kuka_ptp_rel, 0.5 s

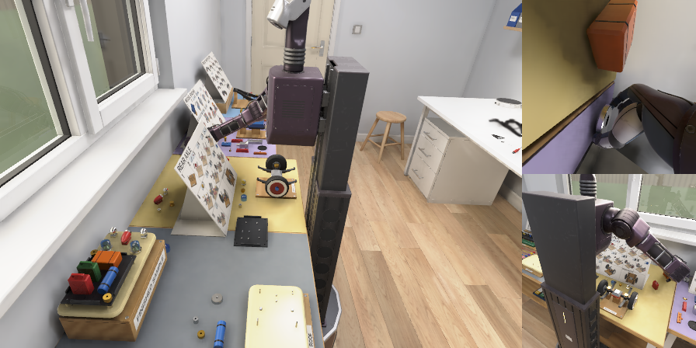R joints 22 51 -46 66 -20 -28 31, 530 -474 13, 29 -74 -61, 93 36 0, 31, tips 13 9 104, 13 69 105, 5 37 55, -8 35 48, -18 35 44. Torso joints 698. Base. Camera 100 983 734, 3 -86 -50, -100 -6 3

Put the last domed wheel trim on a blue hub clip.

PTP_REL {A1 -0.52, A2 5.35, A3 -1.03, A4 11.25, A5 6.49, A6 -6.92, A7 -3.26}
GRIP(16.6)
